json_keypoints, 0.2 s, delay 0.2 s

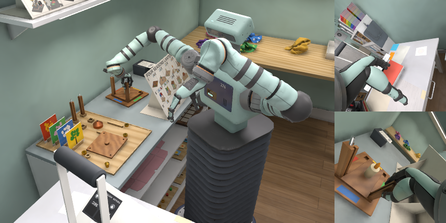R 236 -628 120, 0 0 -100, -96 -29 0, 17, tips 13 25 105, 21 54 105, 6 55 105. L 470 260 512, 0 0 -100, -100 0 0, 81, tips 13 10 103, 18 -89 104, 3 -90 105. Base. Camera 950 887 1036, -46 -69 -55, -83 55 0
{"right": {"points": [236.2, -627.3, 240.0, 253.3, -622.5, 119.9, 218.2, -633.0, 120.1], "thumb": [12.9, 24.9, 104.6], "index": [20.7, 53.5, 105.4], "middle": [5.6, 54.6, 104.8]}, "left": {"points": [470.2, 260.0, 631.7, 420.1, 259.9, 511.6, 520.7, 259.9, 511.8], "thumb": [12.7, 10.3, 103.3], "index": [17.8, -89.0, 104.3], "middle": [3.4, -89.5, 105.2]}, "base": [0.0, 0.0, 0.000]}

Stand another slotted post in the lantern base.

{"right": {"points": [236.5, -627.6, 239.6, 258.0, -621.4, 119.5, 213.9, -634.6, 119.8], "thumb": [12.9, 19.8, 104.6], "index": [20.7, 58.8, 105.4], "middle": [5.6, 59.2, 104.7]}, "left": {"points": [470.3, 259.5, 631.8, 420.2, 259.5, 511.7, 520.8, 259.5, 511.9]}, "base": [0.1, 0.0, 0.000]}
